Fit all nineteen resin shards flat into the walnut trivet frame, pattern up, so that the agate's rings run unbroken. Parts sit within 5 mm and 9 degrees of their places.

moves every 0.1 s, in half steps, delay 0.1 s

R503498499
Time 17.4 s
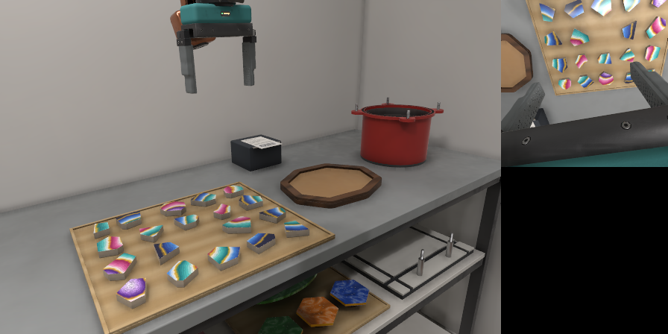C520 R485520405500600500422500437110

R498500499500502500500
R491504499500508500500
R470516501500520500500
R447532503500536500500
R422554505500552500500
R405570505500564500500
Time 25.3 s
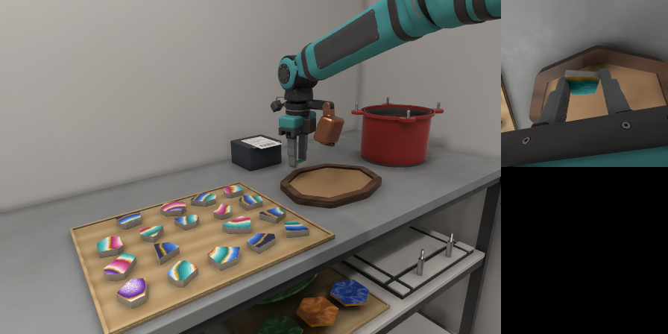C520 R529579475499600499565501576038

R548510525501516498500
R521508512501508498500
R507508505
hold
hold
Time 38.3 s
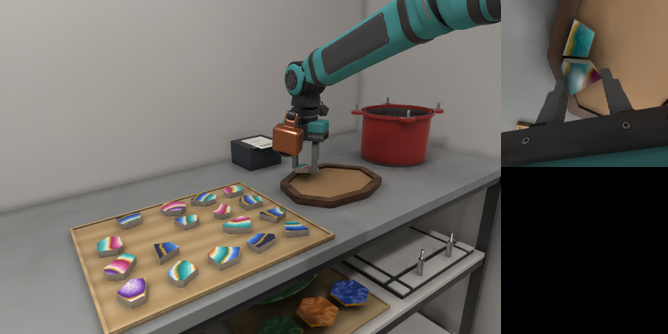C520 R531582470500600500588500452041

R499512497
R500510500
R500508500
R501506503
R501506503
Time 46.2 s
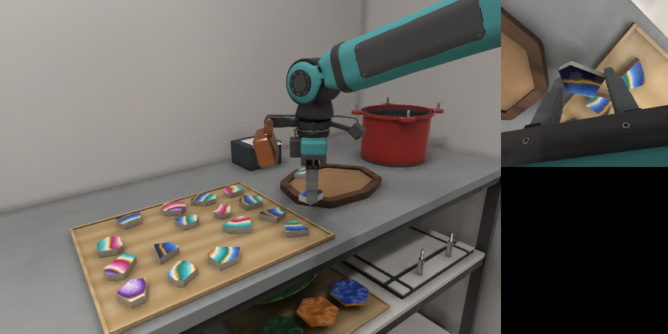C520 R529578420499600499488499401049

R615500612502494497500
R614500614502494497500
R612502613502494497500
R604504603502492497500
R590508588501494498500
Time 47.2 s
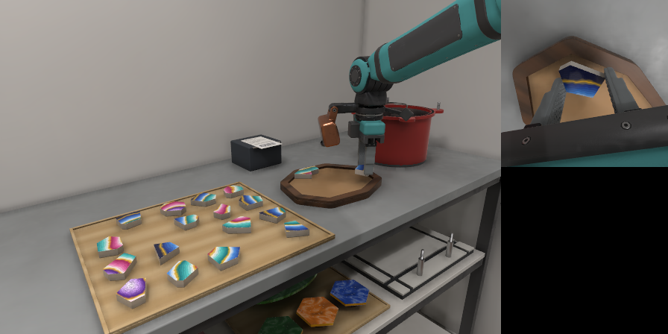C520 R568581459500600500496500400049

hold
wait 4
R499496497
hold
hold
R499498497
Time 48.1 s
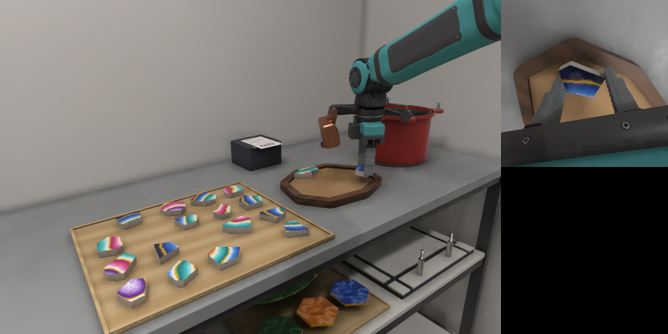C520 R568581459500600500496500400049

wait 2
R501500498
R501504498
R499508497
R499510497
R499510497
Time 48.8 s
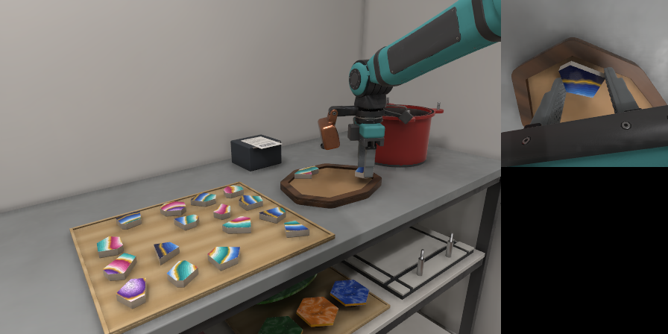C520 R567582459500600500496500400049

R501510498
R501510498
R502508497
R502506497
R505506496
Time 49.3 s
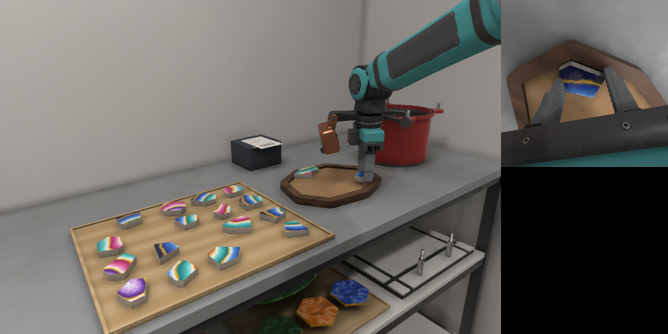C520 R568585459500600500496500400049

hold
R502502497
hold
hold
R501500498500500500510
R501500498500500500505
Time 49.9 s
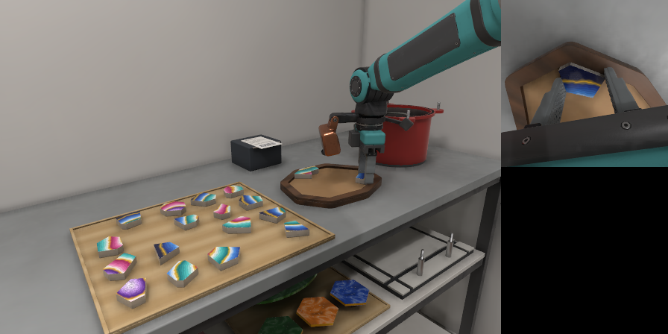C520 R568586459500600500496500400049

hold
hold
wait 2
R499488497
R499480497
R493470493500496500500
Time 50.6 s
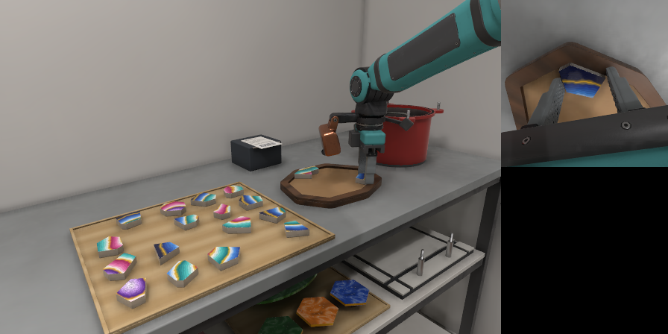C520 R568586459500600500496500400054

R483466486500490500494
R455468470500476500500
R429474452500462500500
R400482434500448500500
R385488424500440500500
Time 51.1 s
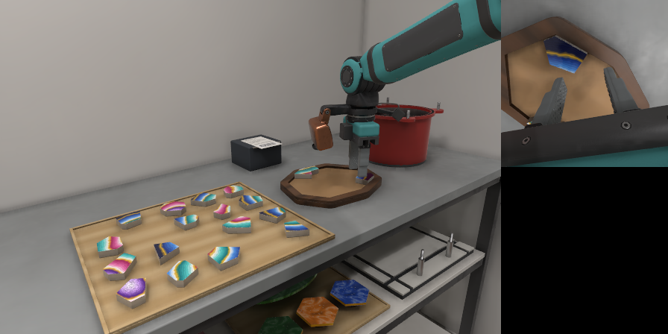C520 R559579453500600500513500401048

R378492417500434500500
R376496416499432502500
R376498416499432502500
R373500416499434502500
R373500416499434502500
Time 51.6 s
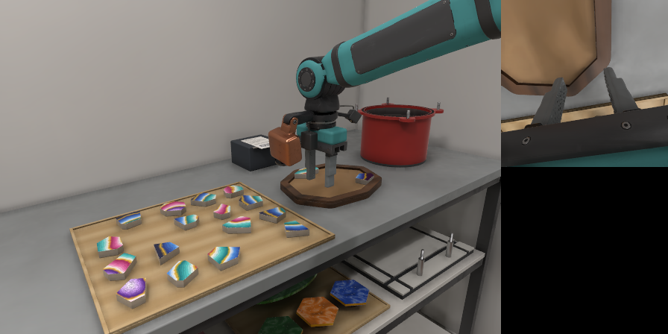C520 R529578433501600501564500423048

R373498416499434502500
R375498417498432503500
R376498416497432501500
R376500416497432501500
R373500416497434501500
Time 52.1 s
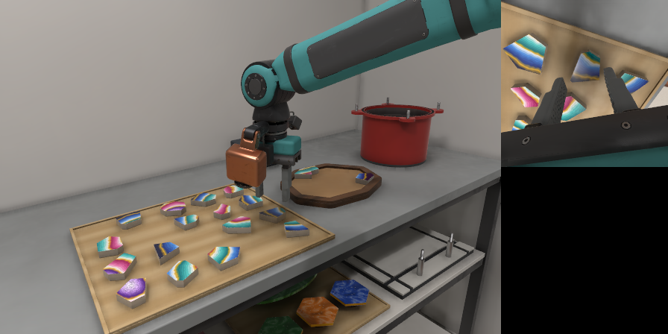C520 R501578414501600501594499466048

R373500416498434503500
R373498416499434502500
R376500416499432502500
R377504418499434502500
R386508425497438501500
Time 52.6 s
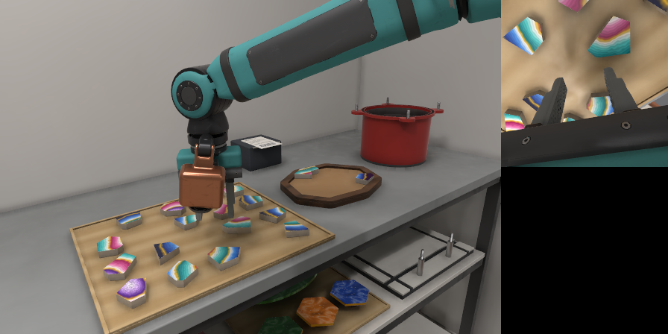C520 R475578397501600501599499512048

R401512435497448501500
R432514454499462502500
R459516472499478502500
R485514487499490502500
R493512495
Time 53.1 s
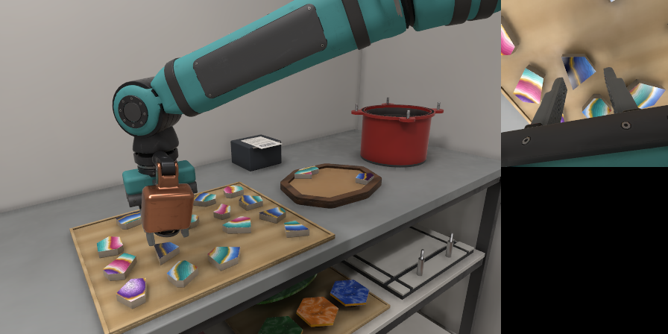C520 R458582385501600500590499543048

hold
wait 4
R504498501
hold
R506496502
hold
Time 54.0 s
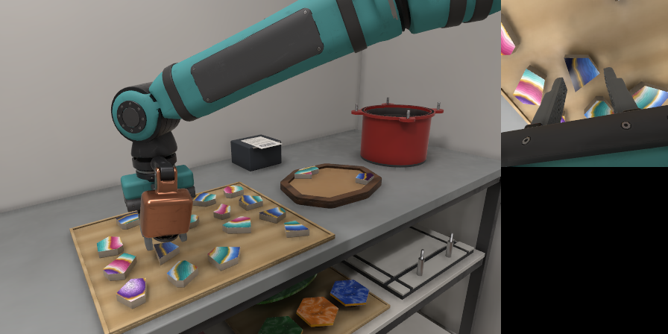C520 R457583385500600500590500543048

hold
hold
R502506501
R503516499
R503522499
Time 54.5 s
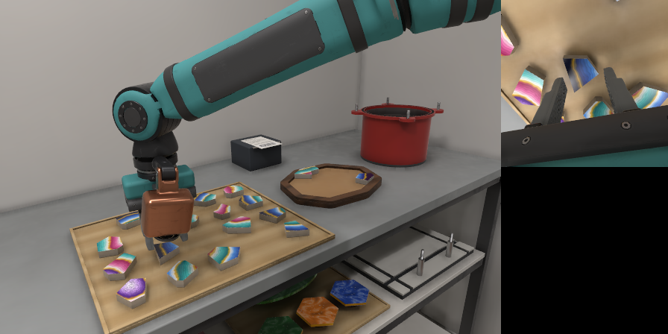C520 R458584385500600500590500543048

R501518498
R500512500
hold
hold
R503498499
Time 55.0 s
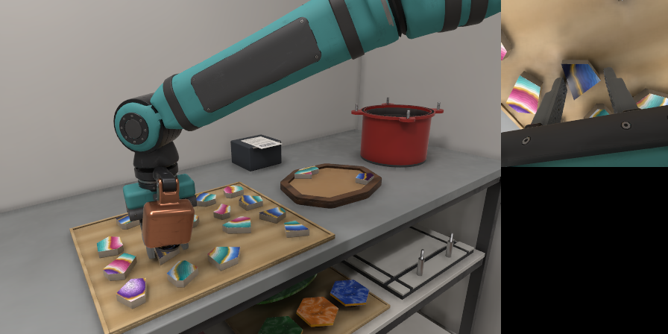C520 R458588385500600500590500543048

R503498499500500500460
R503498499500500500460
R503498499500500500460
R503496499500500500490
R503496499500500500490
R503498499500500500490
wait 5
R502486501
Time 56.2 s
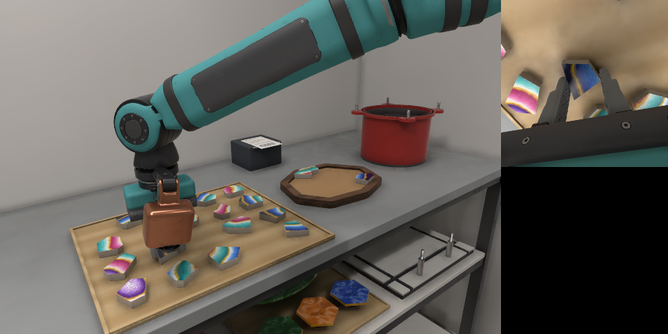C520 R458588385501600500590499543038

R503476502
R510462507501506503500
R520460514501516503500
R546462532500538500500
R572468554500562500500
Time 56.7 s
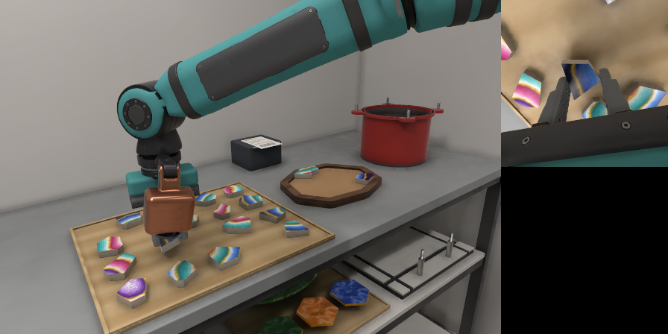C520 R460582387500600500593500538038

R601478576500586500500
R616484589502600501500
R624492594500606500500
R626494596501608498500
R626498596501610498500
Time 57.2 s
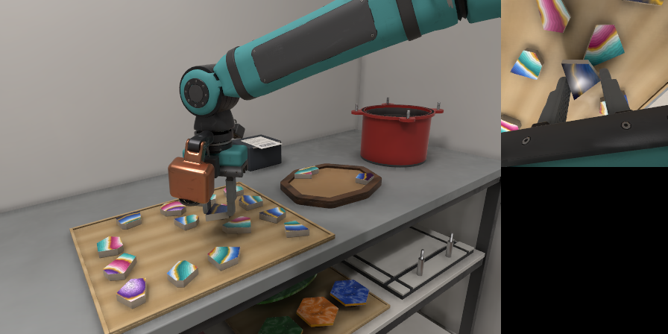C520 R482578405499600499595500469038

R626498596501610498500
R626498596503610499500
R628498597501610498500
R626498596501610498500
R625498597501608498500
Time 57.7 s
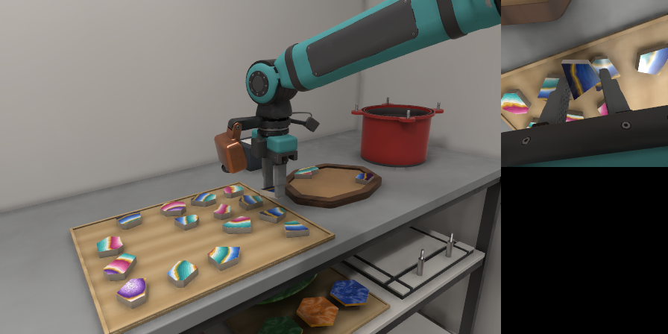C520 R510578427499600499537500407038

R625498597502608497500
R626498596502608497500
R626498596502610497500
R626498596501610498500
R625500597501610498500
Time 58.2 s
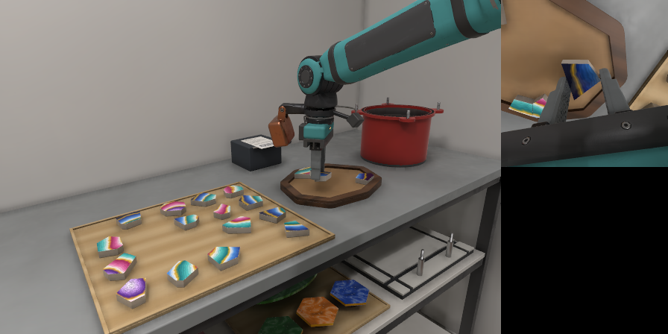C520 R538578449499600499454499411038

R623502596501608498500
R615504588502598497500
R599506575502584497500
R570508553501560498500
R542508534501536498500
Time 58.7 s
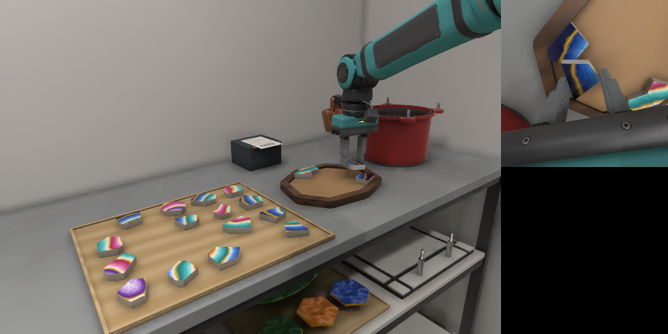C520 R565580470499600500404499472038

R519508515501516498500
R507506505
R501504498
hold
hold
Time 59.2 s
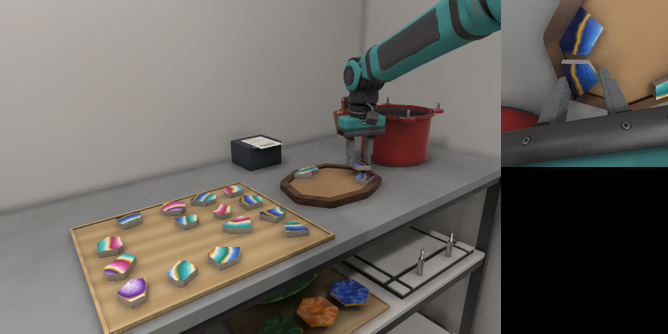C520 R567581472499600500402500479038

hold
hold
hold
R497498498
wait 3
R499500497
R501504496
R501506496
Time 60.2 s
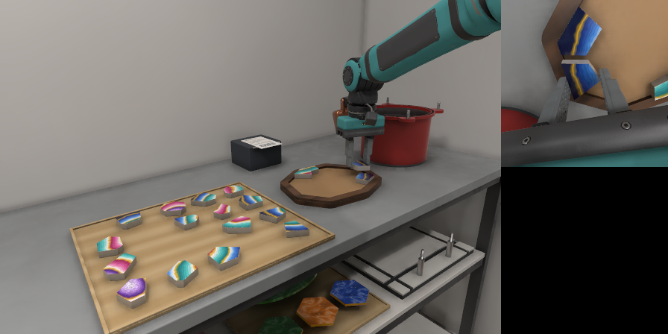C520 R567581472499600500402500479038

R499508497
R499510497
R500512500
R501510498
R501508498
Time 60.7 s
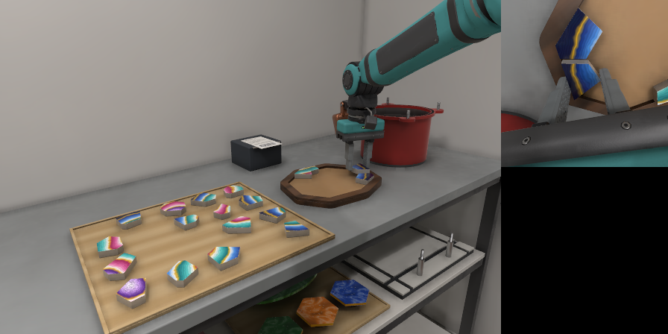C520 R566584471499600500402500479038

R503506495
R505506496
R505504496
R502502497
hold
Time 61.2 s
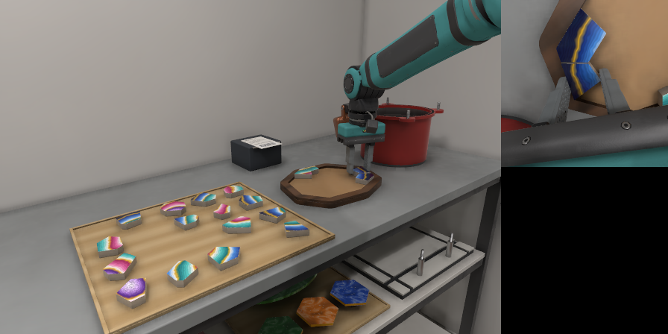C520 R567586471499600500402500479038

hold
R499498497500502500510
R500498500500502500505
hold
hold
R499498497
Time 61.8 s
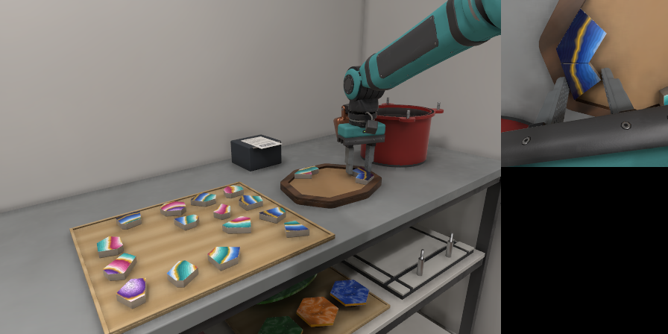C520 R567586471500600500402500480043

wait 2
R501488498
R499480497500498500500
R494470491500496500500
R484466482500494500512
R461468461500486500500
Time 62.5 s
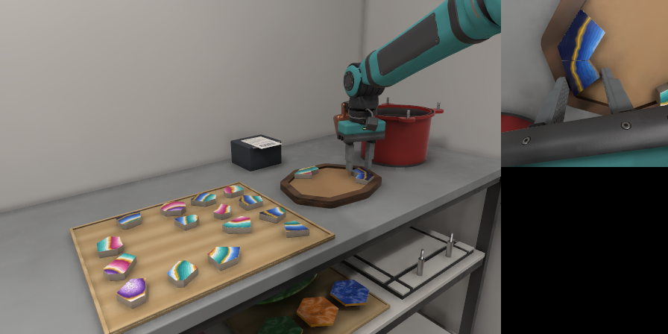C520 R567583471500600500402500479043

R435474439500476500500
R411482418500466500500
R396488405500460500500
R390492399500458500500
R388496395500458500500
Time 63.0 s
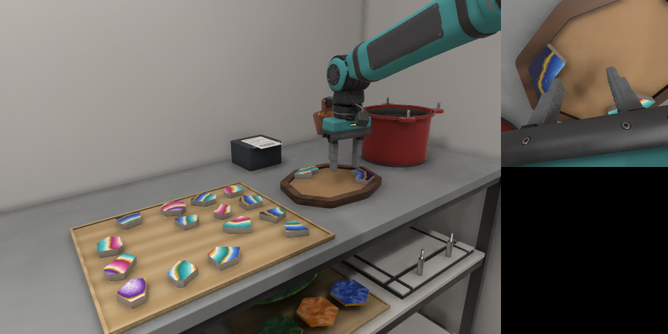C520 R552579457500600500408500461055

R388498395499458502500
R388498395499458502500
R387500396499456502500
R388502397499458502500
R398508404499462502500
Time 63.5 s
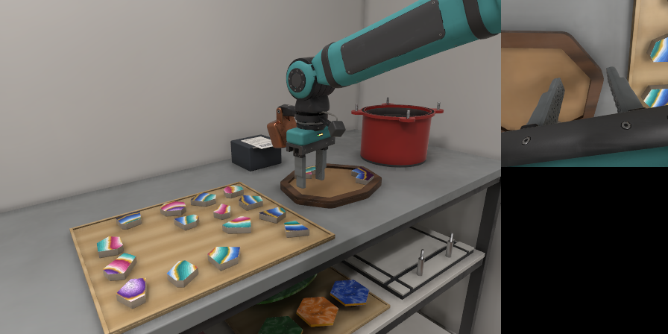C520 R524579432501600501429502430055

R414512417496466502500
R438514441496476502500
R463516465499486502500
R484514484499494502500
R495512494
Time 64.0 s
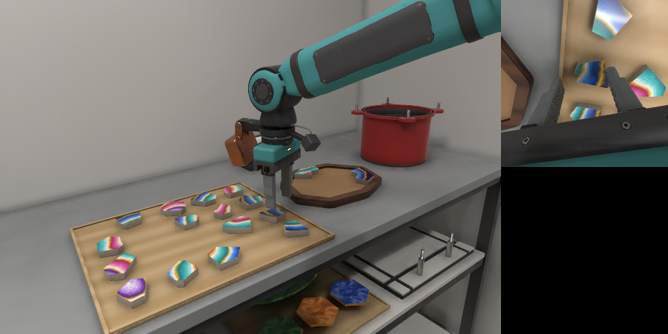C520 R509581418501600500444501417055

R498506499
hold
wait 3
R503498499
hold
hold
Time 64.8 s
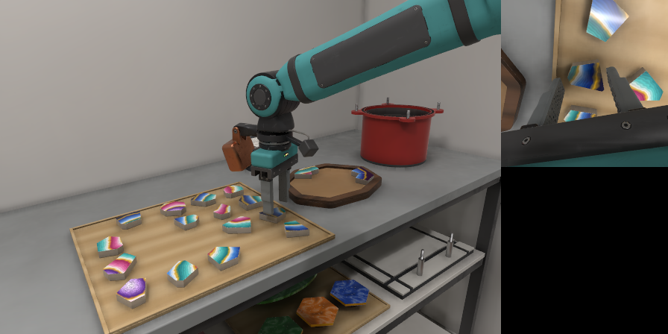C520 R508583417500600500445500417055

R503498499
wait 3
R501508498
R501516498
R501522498
R501518498
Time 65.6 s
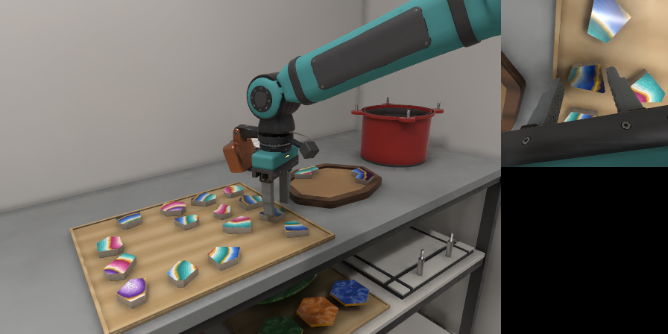C520 R509585417500600500445500417055

R503512499
R503506499
hold
hold
R501498498500500500460
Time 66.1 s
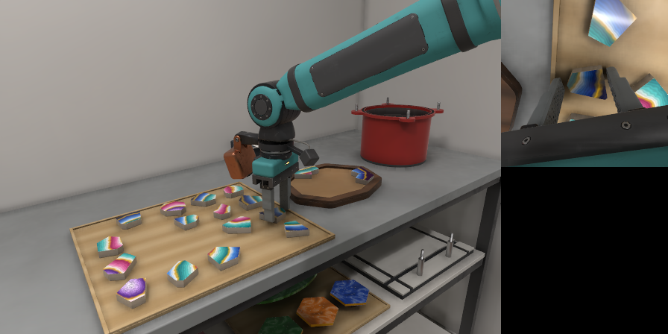C520 R509588417500600500445500417055

R501498498500500500460
R501498498500500500460
R501498498502500501490
R501498498502500501490
R501498498500500500490
